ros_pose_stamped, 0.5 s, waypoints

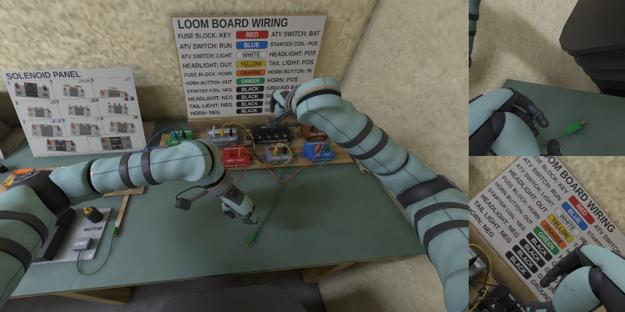R 559 -162 224, 34 3 -94, 94 8 34, 12, tips 13 22 104, 13 57 105, 5 37 63. L 316 -39 89, 0 0 -100, 44 90 0, 10, tips 15 -23 91, 15 -56 92, 5 -36 62. Base. Head -5 43. Camera 121 -8 547, 66 -6 -74, -9 -100 1
right_pose: {position: {x: 0.5587, y: -0.1623, z: 0.2239}, orientation: {x: 0.664, y: 0.727, z: 0.128, w: 0.119}}
right_gripper: {position: 0.0122}
right_thumb: {thumb_x: 0.0128, thumb_y: 0.0219, thumb_z: 0.1044}
right_index: {index_x: 0.0127, index_y: 0.0568, index_z: 0.1054}
right_middle: {middle_x: 0.0054, middle_y: 0.0366, middle_z: 0.0626}
left_pose: {position: {x: 0.3163, y: -0.0393, z: 0.0886}, orientation: {x: -0.223, y: -0.975, z: -0.001, w: 0.001}}
left_gripper: {position: 0.0102}
left_thumb: {thumb_x: 0.0145, thumb_y: -0.0234, thumb_z: 0.0906}
left_index: {index_x: 0.0147, index_y: -0.0560, index_z: 0.0918}
left_middle: {middle_x: 0.0055, middle_y: -0.0363, middle_z: 0.0620}
base: {forward: 0.0000, left: 0.0000, turn_left: 0.000}
head: {pan: -0.086, tilt: 0.751}

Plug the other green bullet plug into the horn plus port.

right_pose: {position: {x: 0.5587, y: -0.1629, z: 0.2236}, orientation: {x: 0.664, y: 0.727, z: 0.128, w: 0.119}}
right_gripper: {position: 0.0126}
right_thumb: {thumb_x: 0.0131, thumb_y: 0.0222, thumb_z: 0.1045}
right_index: {index_x: 0.0120, index_y: 0.0569, index_z: 0.1052}
right_middle: {middle_x: 0.0054, middle_y: 0.0365, middle_z: 0.0625}
left_pose: {position: {x: 0.2921, y: -0.0794, z: 0.0405}, orientation: {x: -0.368, y: -0.930, z: 0.001, w: 0.000}}
left_gripper: {position: 0.0106}
left_thumb: {thumb_x: 0.0146, thumb_y: -0.0226, thumb_z: 0.0904}
left_index: {index_x: 0.0147, index_y: -0.0561, index_z: 0.0919}
left_middle: {middle_x: 0.0046, middle_y: -0.0363, middle_z: 0.0621}
base: {forward: 0.0000, left: 0.0002, turn_left: 0.000}
